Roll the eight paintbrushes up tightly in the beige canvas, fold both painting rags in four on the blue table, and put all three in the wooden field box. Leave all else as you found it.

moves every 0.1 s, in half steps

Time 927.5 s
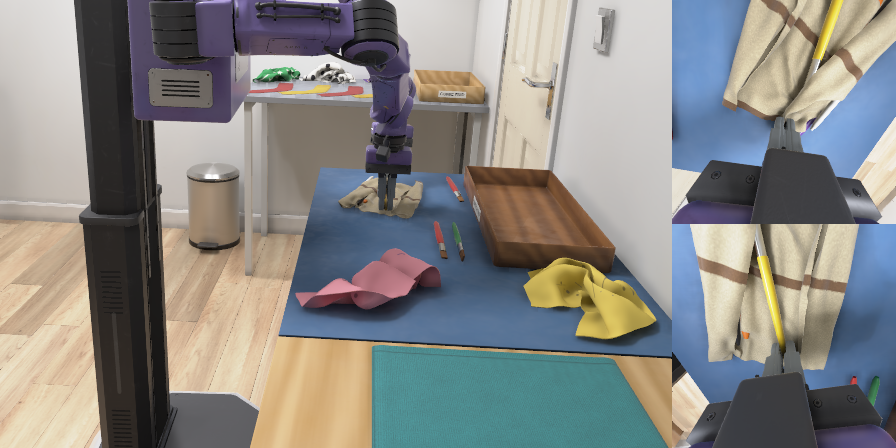C519 R530617618501600500600499497008e513520549 L535615669496599490400495493003e495492699

R498498467
R498498467
R498498467
R500498466
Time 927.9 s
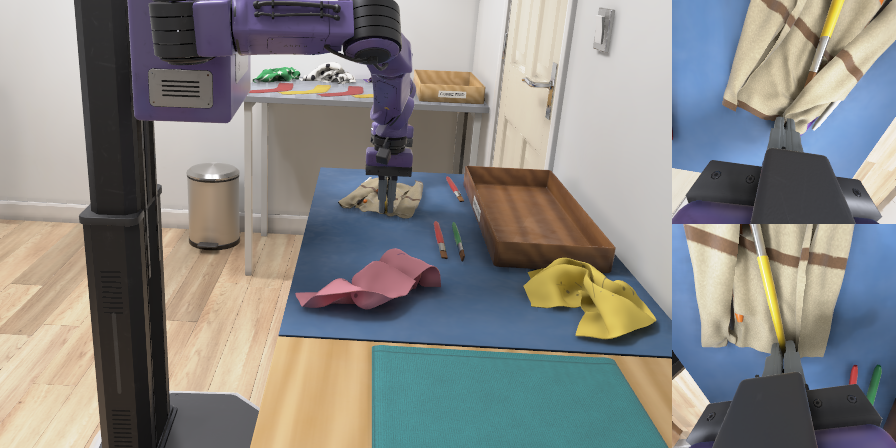C519 R530617613501600500600499497008e513518543 L535615669496599490400495493003e495492699

R501498470
R500498476
R500498484
hold
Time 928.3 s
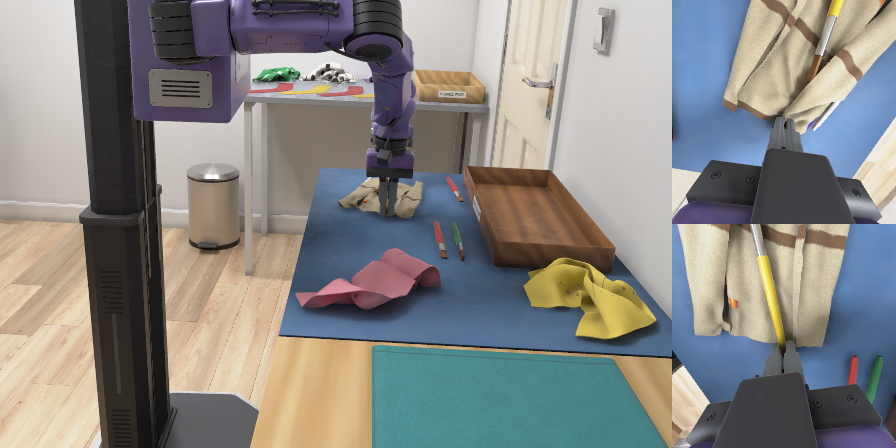C519 R530617609500600500600500497008e514517540 L535615669496599490400495493003e495492699

hold
hold
hold
hold
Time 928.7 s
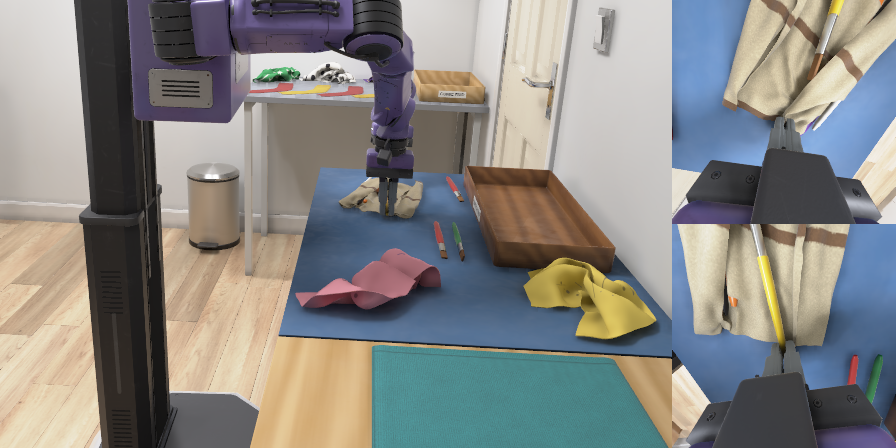C519 R530617609500600500600500497008e514517540 L535615669496599490400495493003e495492699

hold
hold
hold
hold
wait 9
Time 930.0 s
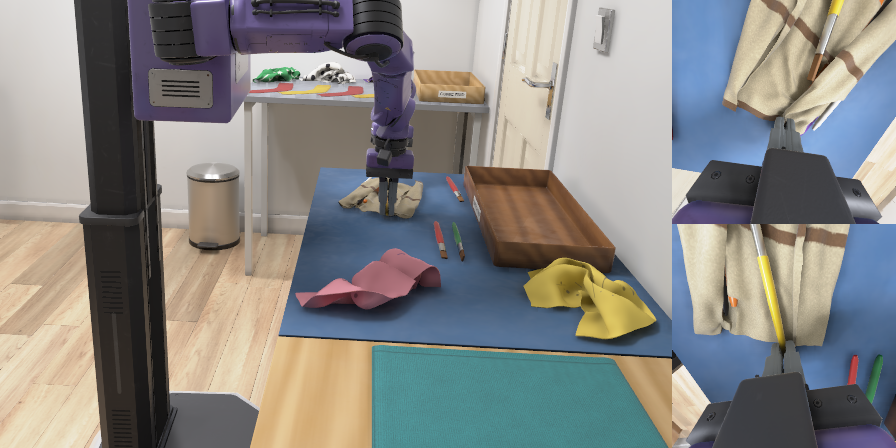C519 R530617609500600500600500497007e514517540 L535615669496599490400495493003e495492699

hold
hold
hold
hold
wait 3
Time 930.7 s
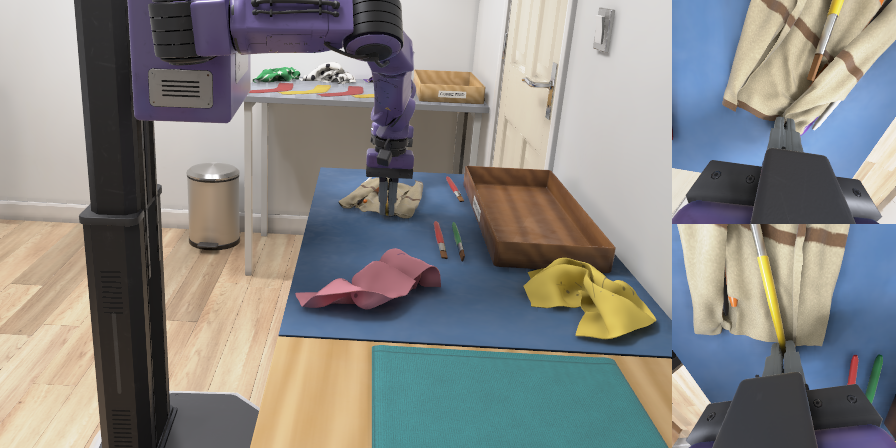C519 R530617609500600500600500497007e514517540 L535615669496599490400495493003e495492699

hold
hold
hold
hold
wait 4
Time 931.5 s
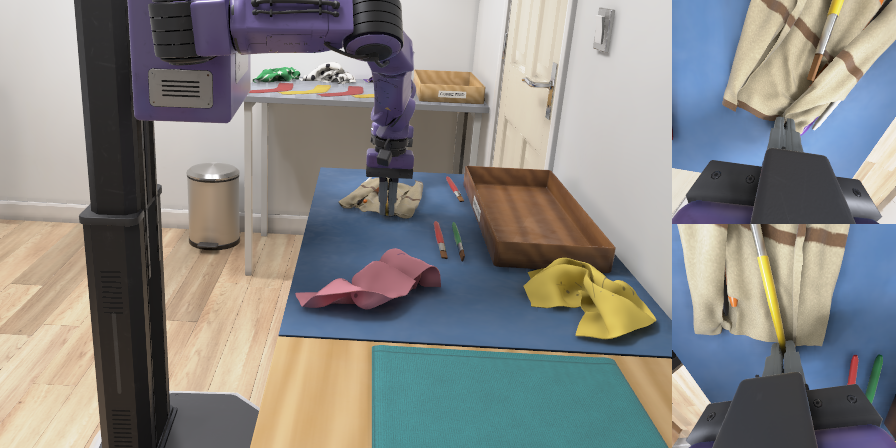C519 R530617609500600500600500497007e514517540 L535615669496599490400495493003e495492699

hold
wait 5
R500498494
R502496487
R503490476503498500500e500496466
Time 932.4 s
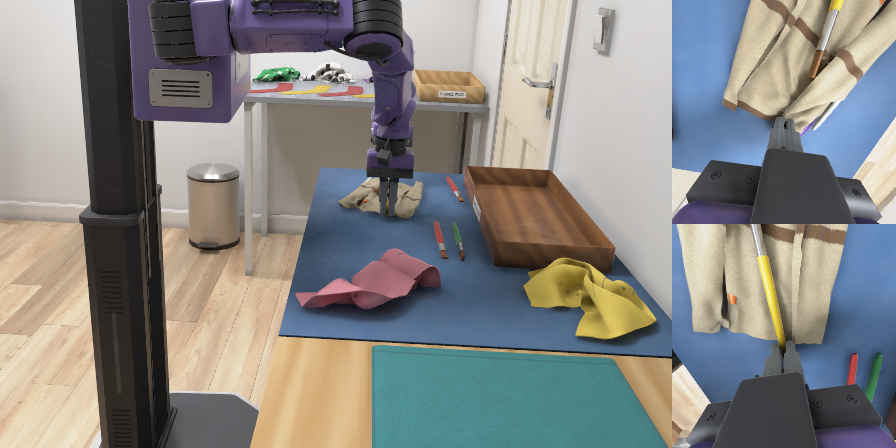C519 R530617608500600500600500497007e514516539 L535615669496599490400495493003e495492699

R504486465
R506482452506496500500
R508480442506496500500
R511482437506494500500
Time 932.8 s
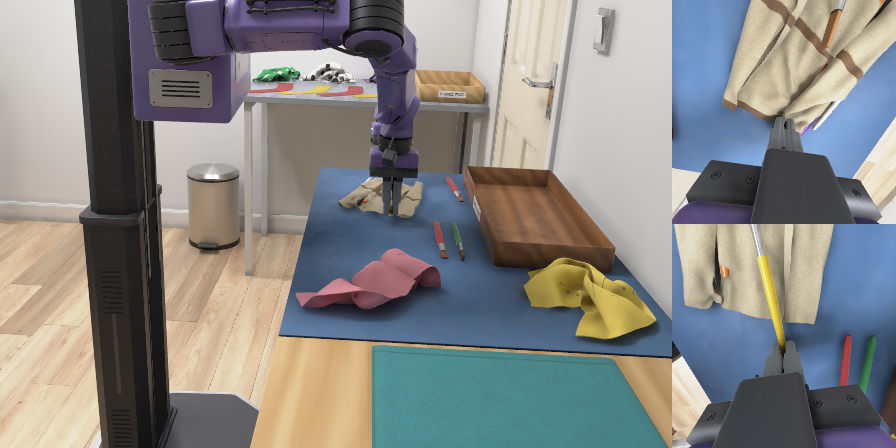C519 R531613600500600504600500500007e513514530 L535615669496599490400495493003e495492699

R512486434506494500500e488492428
R516490433e486496432
R517496432e485498437
R519498433500502500500e484496445
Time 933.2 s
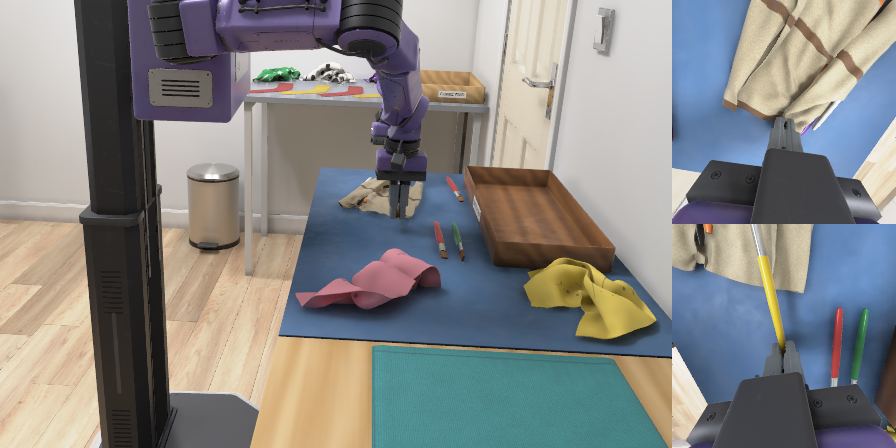C519 R534612588500600506600500502007e511513519 L535615669496599490400495493003e495492699

R522500433e482498446
R523500435500504500500
R524502434500504500500
R527502434
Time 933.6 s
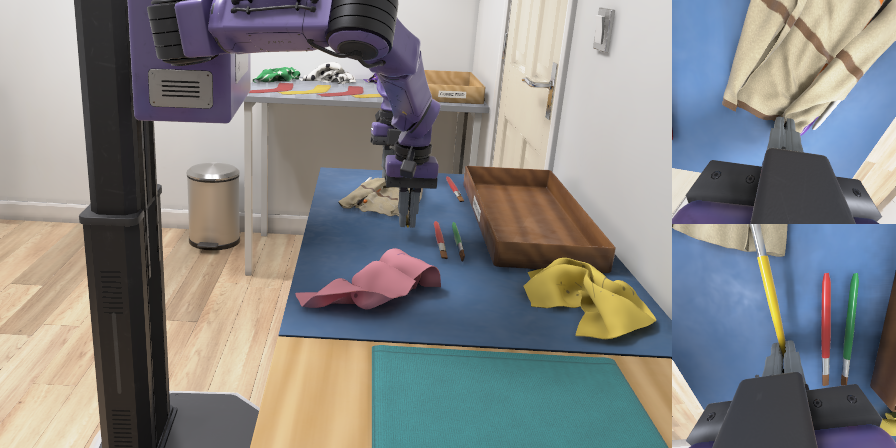C519 R538612577500600506600500500007e508513510 L535615669496599490400495493003e495492699

R527502434497504500500
R527502434497504500500
R524504434497504500500e483504465
R522506433498504501500e481508463
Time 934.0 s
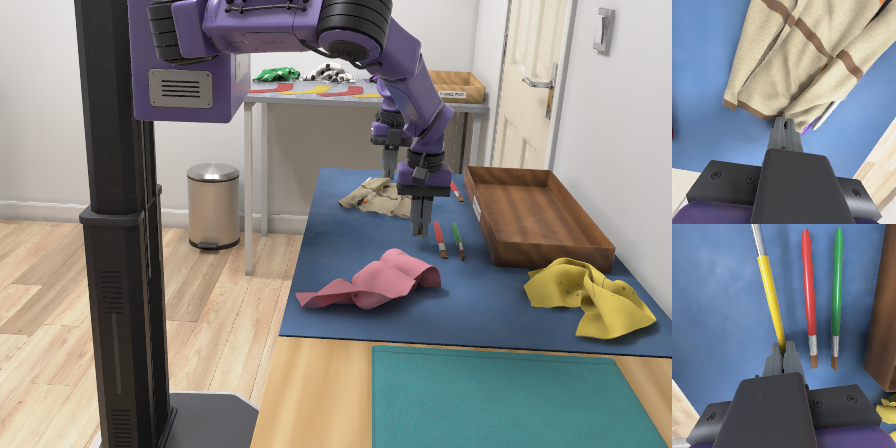C519 R543613566501600505600500498007e506512504 L535615669496599490400495493003e495492699

R516510436498506501500e480512462
R511520448496504501500
R505532466494502500500
R501532483494500500500
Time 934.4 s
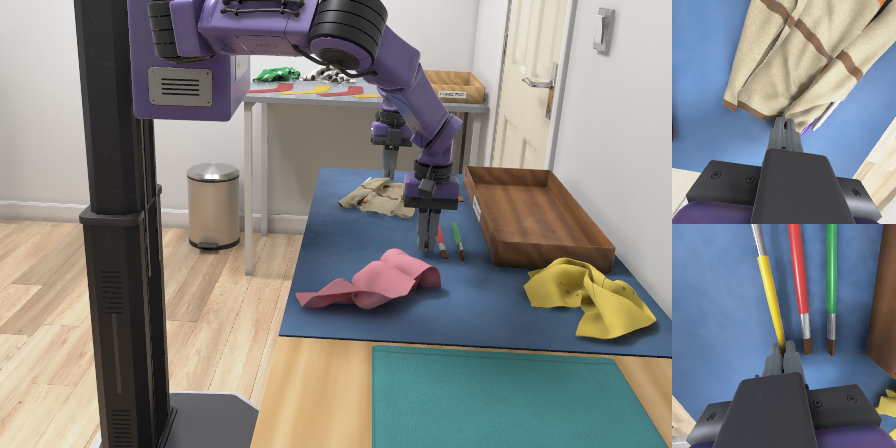C519 R545616558500600503600500496007e503515500 L535615669496599490400495493003e496492698

R499524493494500500510
R499514496497500500504
hold
hold
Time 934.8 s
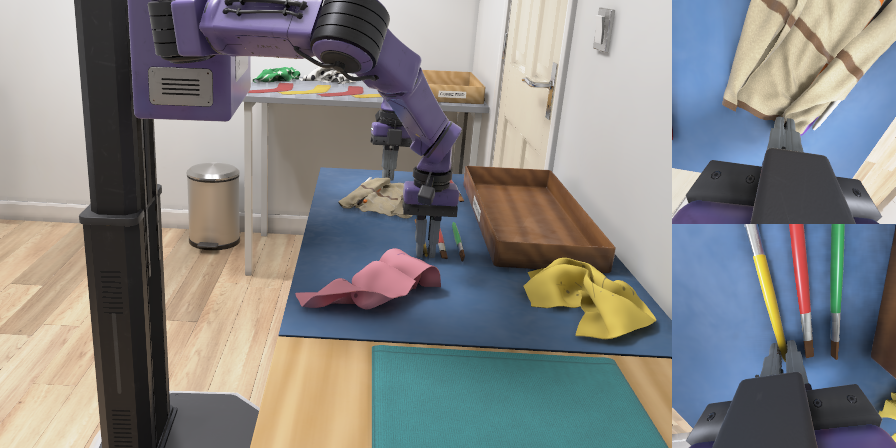C519 R545619557500600501600500496011e504516501 L535615669496599490400495493003e496492698

R500500500500500500511
hold
hold
hold
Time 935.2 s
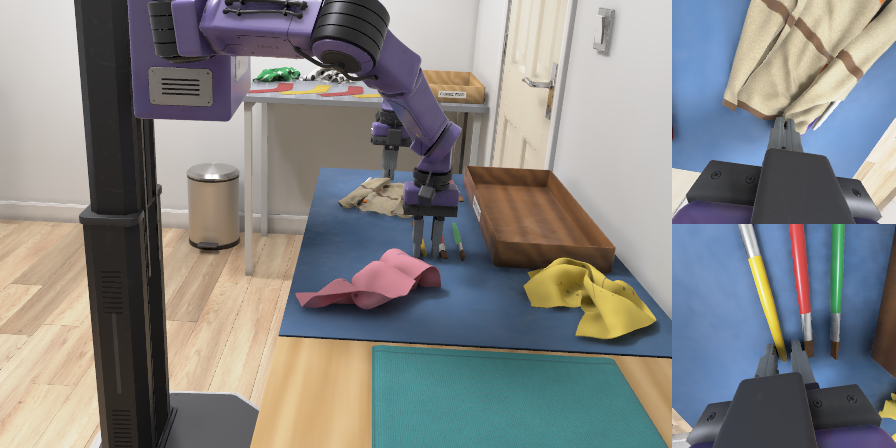C519 R545619557500600501600500496022e504516501 L535615669496599490400495493003e496492698

R500498500
R500494500500502500500
R498486501
R495476510500504500500
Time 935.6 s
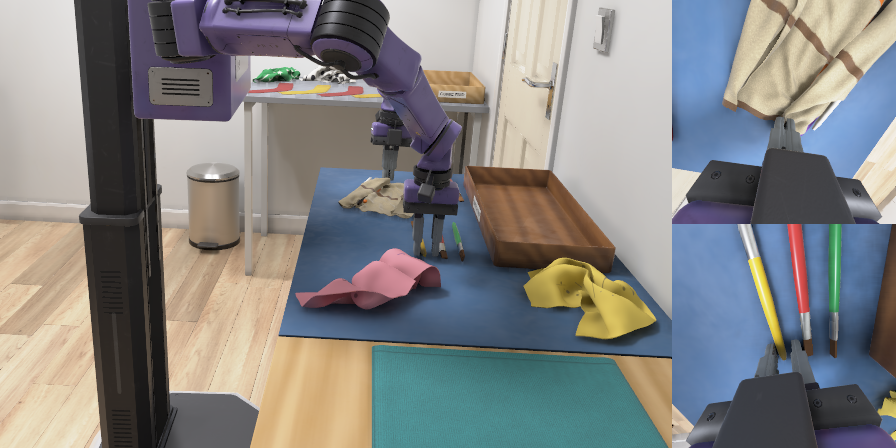C519 R545617557500600501600500495022e504515501 L535615669496599490400495493003e496492698

R490466519500506500500
R482462534498508501500
R477462549498508501500
R472468562500508503500e513482531
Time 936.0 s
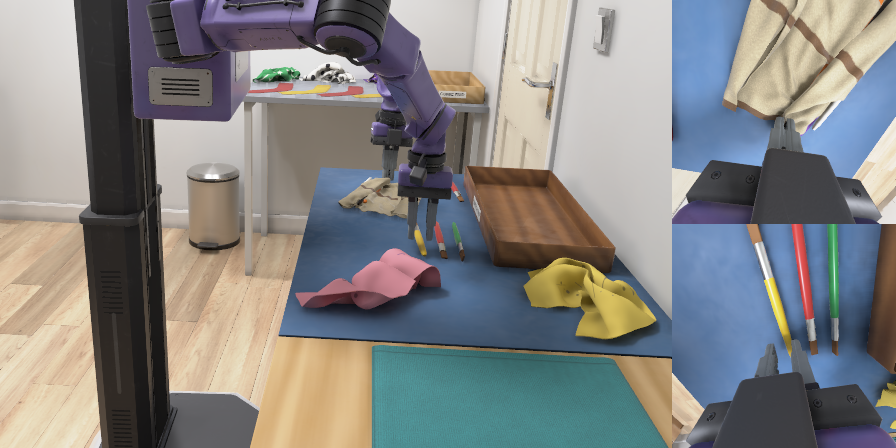C519 R542611563500600501600500491022e505511502 L535615669496599490400495493003e496492698

R468474567500508503500e515484535
R468480570501508502500e517490541
R467484571500508500500e518488545
R467490571500506500500
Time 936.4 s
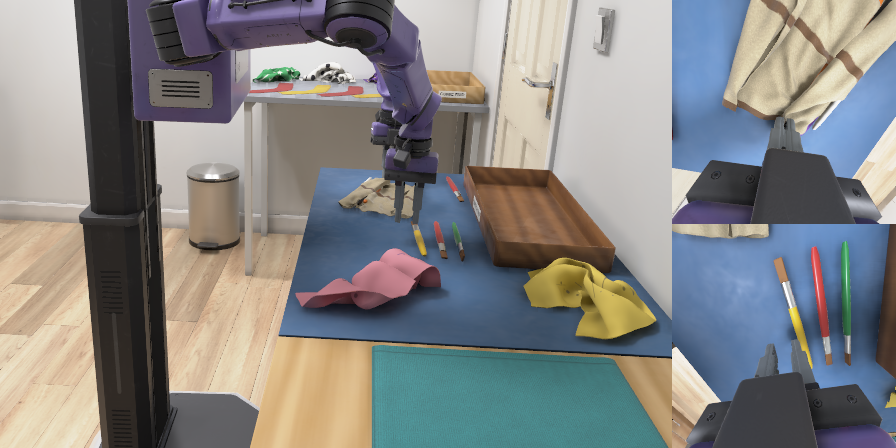C519 R536608575499600501599501486022e507509509 L535615669496599490400495493003e495492699

R468492573500506500500
R468494573501506502500
R469494574501506502503e516496555
R468496573500506503500e515500556
